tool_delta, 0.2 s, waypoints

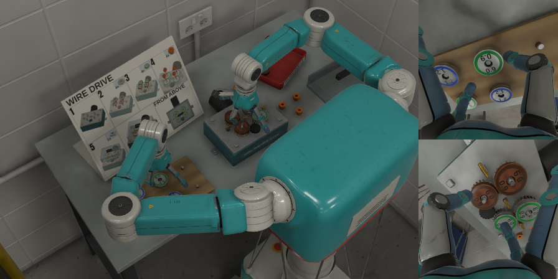R 92 1311 1063, 0 100 0, 70 0 71, 60, tips 0 -37 123, 96 0 109, 0 37 123, -96 0 109. L -173 1396 902, -1 100 0, 48 0 88, 60, tips 0 36 123, 96 0 108, 0 -37 123, -96 0 109. Base. Camera 1453, -1 80 60, 100 1 0

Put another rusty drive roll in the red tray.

R497493511500500490499t500500500i500500500m500500500r500500500 L500501501500500500501i500500500m500500500r501500501
